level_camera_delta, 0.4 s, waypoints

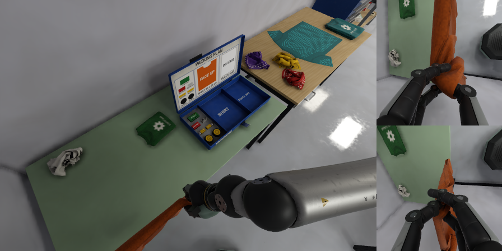R 20 567 80, -34 93 10, 60 30 -74, 0, tips 0 2 143, 23 -12 140, 0 18 150, -23 -6 142. L -243 560 -138, -1 92 39, 62 31 -72, 0, tips 0 0 141, 23 12 140, 0 -12 151, -23 12 140. Base. Camera 1053, 2 85 52, 100 -3 0

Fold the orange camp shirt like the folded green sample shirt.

R500544500500500500500t500519487i500500500m500475489r500498499 L500543500500500500500t500486491i500501500m500525489r500501499 B500500500
